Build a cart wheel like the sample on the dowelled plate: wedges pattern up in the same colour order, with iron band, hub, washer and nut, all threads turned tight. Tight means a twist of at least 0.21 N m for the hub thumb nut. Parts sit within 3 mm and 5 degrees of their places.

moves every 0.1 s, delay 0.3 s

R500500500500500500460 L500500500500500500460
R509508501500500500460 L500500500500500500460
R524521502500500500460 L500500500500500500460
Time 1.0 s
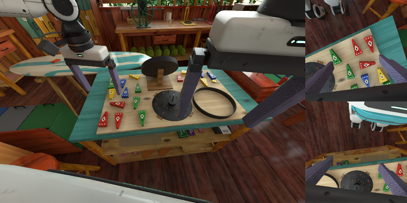C548 R532548279500600500401500517128e604498264 L447573328500600500401500517128e389497281 E509549

R536532503500500500460
R541536502500500500460 L501500500500500500460
R541537501500500500460e533529472 L500500500500500500460
R541537500500500500470 L500500500500500500460
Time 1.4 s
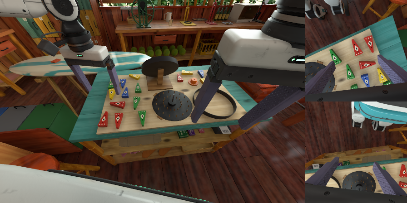C548 R539554279500600500401500517088e608502262 L448573328500600500401500517109e389497281 E509549

R541537497 L500500500500500500460
R542537495500500499500 L500500500500500500460
R541537493 L500500500500500501477
R540536491
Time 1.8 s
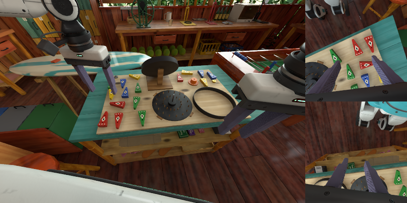C548 R557570279499600500401499517045e623515250 L448573328501600500401500517080e389497281 E509549

R537533489 L500500500500500500500
R532530487
R521520491
R509508496
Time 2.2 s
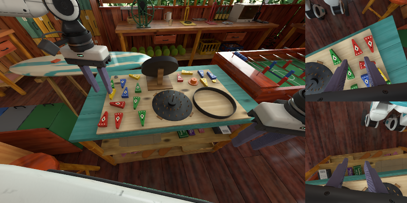C548 R575586276499600500401499517045e632528232 L448573328500600500401500517046e390497281 E509549

hold
hold
hold
hold
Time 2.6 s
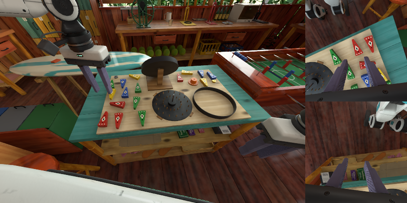C548 R582594273500600500401500517045e634532219 L448573328500600500401500517046e389497281 E509549

R500500500
L498499500
L494499500501499501500
L488498501501497501500
L482497501501496502500e493497491
L477496501502496502500e492496487
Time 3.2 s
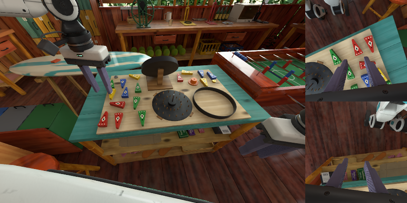C548 R582593273500600500401500517045e634532219 L447572328500600500401500517046e389497281 E509549

L473495500502495502500e489497484
L469495499502493503500e488499482
L465495498502492503500e486500480
L463496495502492503500e484503478
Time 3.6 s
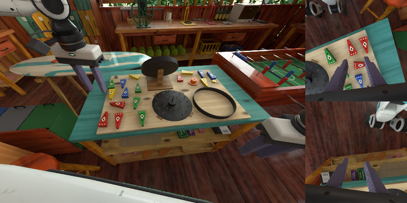C548 R582594273500600500401500517045e635532219 L440571329498600502401497512046e386496277 E509549

L462498492501492502500e484505477
L463501490501492501500e484507476
L465503488501492501500e483510475
L467505486500492501500e484514477
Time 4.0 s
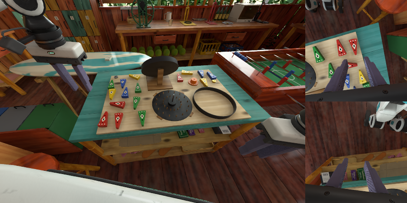C548 R582594273500600500401500517045e634532219 L425569327494600505400494500046e379497268 E509549

L471508484499493499500e484518478
L477512483498494498500e485520480
L483515484498495498500e487522484
L489518485498497498500e489525488
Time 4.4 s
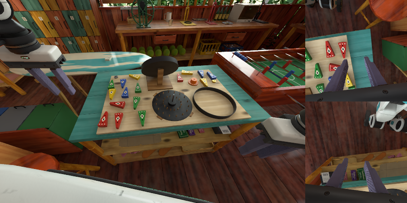C548 R582593273500600500401500517045e635532219 L409570323493600506401493488046e372502257 E509549

L495519487498499497500e490527490
L500519488498500496500e493528495
L506519490498502496500e494530498
L511519492498503497500e496530503
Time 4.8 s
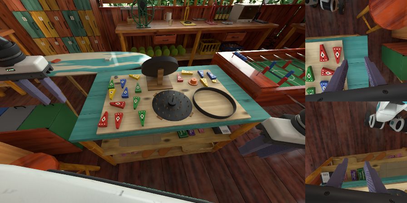C548 R582594273500600500401500517045e635532219 L402577316497600503402497481046e365513249 E509549

L516518494498505498500e498527508
L519516496498507498500e500526512
L520513498499507498500e502524514
L521511500499508499500
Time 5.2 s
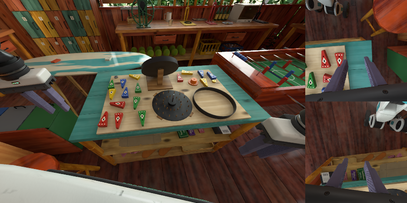C548 R582594273500600500401500517045e635532219 L404585311503600500401503483046e362526248 E509549

L521508501500508500500e504520518
L520506502500508500500e504506516
L518503502501508501500e505504515
L517503502501508501500e506505516
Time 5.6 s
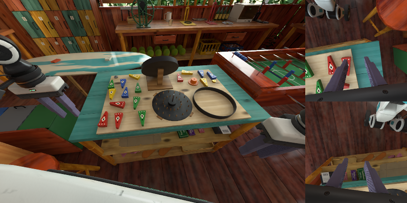C548 R582593273500600500401500517045e635532219 L413591310505600498400505494046e363538254 E509549

L515502502501507501500e505505513
L512500502501506502500e505503513
L510500502501505502500
L508500502501505501500
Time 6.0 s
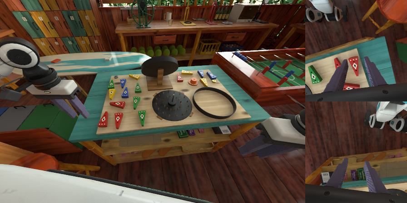C548 R582594273500600500401500517045e635532219 L421593311503600498400503507046e366541261 E509549

L505500501501504501500
L503500501
hold
L501500500
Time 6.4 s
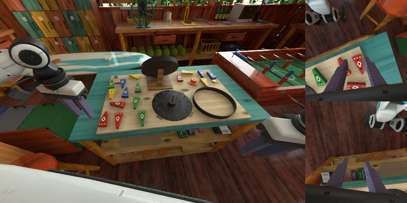C548 R582593273500600500401500517045e634532219 L425593312501600499401501515046e368542266 E509549

hold
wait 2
B501500496
B503500484
B506500469
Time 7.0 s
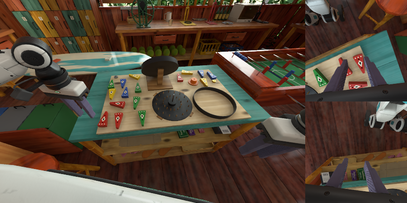C548 R582593273500600500401500517045e635532219 L426593312500600500401500517046e369543267 E509549

R501500500 L501500501 B509500454
B511499443
R501500499 B513499435
L501500500 B514499431
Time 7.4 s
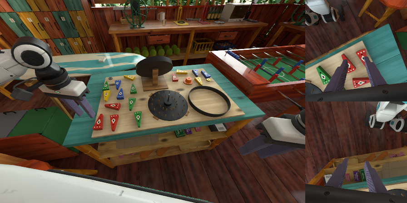C548 R582593273500600500401500517045e634532221 L427593312500600500401500517046e368543265 E509549

B514499430
B513499433
B512500440
B510500450
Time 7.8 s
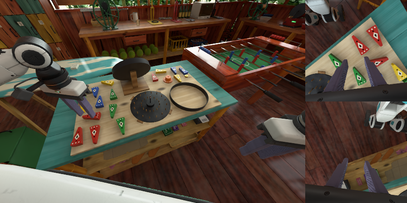C548 R582593272500600500401500517045e634532221 L427593312500600500401500517046e367543263 E509549

R499500500 B507500463
B504499478
R499500500 L499500499 B503500490
R499500501 L498500499 B508500487
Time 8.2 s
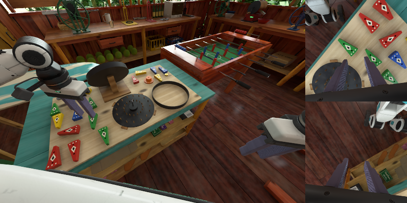C548 R582593272500600500401500517045e634532220 L427593312500600500401500517046e368543265 E509549

L499500500 B518500472
R501501501 B529499454
B536498442
L502500502 B540497437
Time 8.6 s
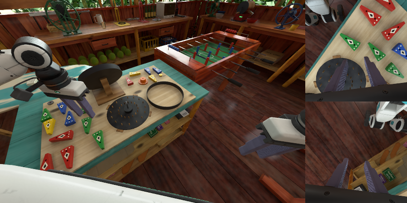C548 R582593273500600500401500517045e635532220 L426593312500600500401500517046e368543265 E509548

R501500499 B539498438
B534498445
L499500499 B526499458
R499499499 B515500475
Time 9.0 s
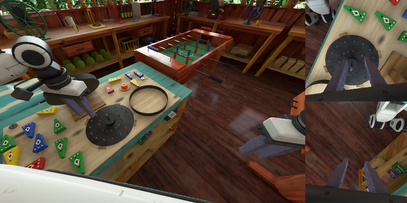C548 R582593272500600500401500517045e634532220 L427593312500600500401500517046e367543262 E509549

R499499500
R498499500 L498500498
hold
hold
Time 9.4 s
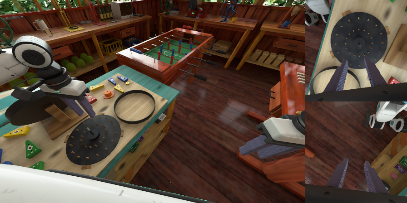C548 R582593272500600500401500517045e634532218 L427593312500600500401500517046e368543267 E509549

hold
hold
hold
L488498496500497500500
